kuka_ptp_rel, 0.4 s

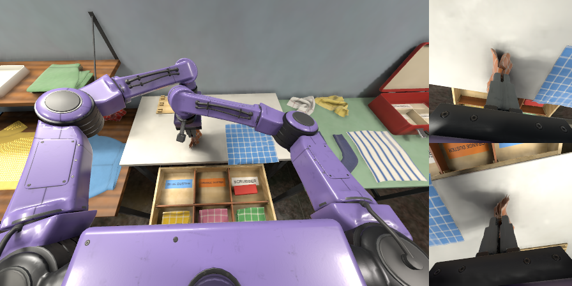R joints 81 4 98 84 -69 -116 115, 482 84 246, 13 0 -99, -2 100 0, 8. L joints 102 17 69 68 -36 -101 -102, 569 84 247, -13 0 -99, 2 -100 0, 3. Torso joints 790. Base. Camera 119 -2 749, 53 -2 -85, -3 -100 0

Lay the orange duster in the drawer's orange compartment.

R: PTP_REL {A1 -2.56, A2 4.50, A3 3.28, A4 3.25, A5 -0.87, A6 -0.85, A7 -15.21}
R: GRIP(5.9)
L: PTP_REL {A1 0.43, A2 0.26, A3 -0.63, A4 -0.37, A5 0.69, A6 2.06, A7 11.55}
L: GRIP(0.0)
